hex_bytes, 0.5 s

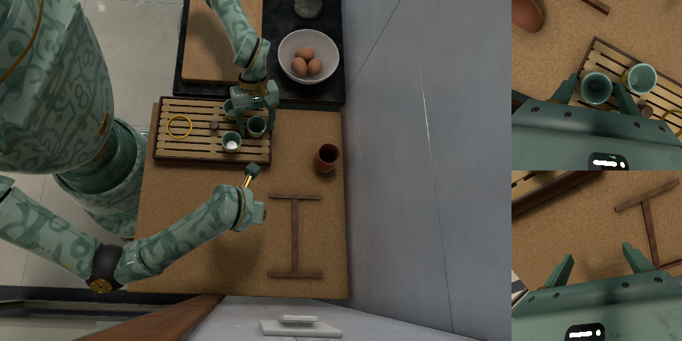R 1 817 161, 9 98 17, 98 -5 -19, 90. L 39 839 387, 10 89 -44, -98 0 -21, 68. Base. Camera 914, 4 95 30, 100 -4 0

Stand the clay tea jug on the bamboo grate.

8008008008008008002F79566CC6C888D84C71D45F800800800
